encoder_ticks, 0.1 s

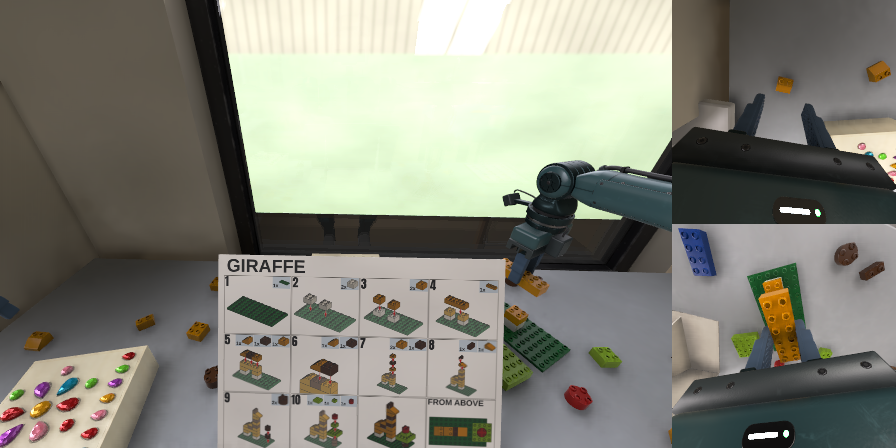R joints 100 46 -108 66 100 -83 -12, 568 -364 871, 1 0 -100, 50 -87 1, 30. L joints 101 81 -107 63 98 -75 -22, 438 645 862, 21 -1 -98, -5 -100 0, 52. Torso joints 303. Base. Camera 119 4 1254, 85 4 -52, 4 -100 0
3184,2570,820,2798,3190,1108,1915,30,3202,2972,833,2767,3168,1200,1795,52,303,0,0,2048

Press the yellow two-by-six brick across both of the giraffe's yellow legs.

3160,2568,821,2797,3182,1130,1918,0,3202,2971,833,2766,3168,1200,1795,52,303,0,0,2048
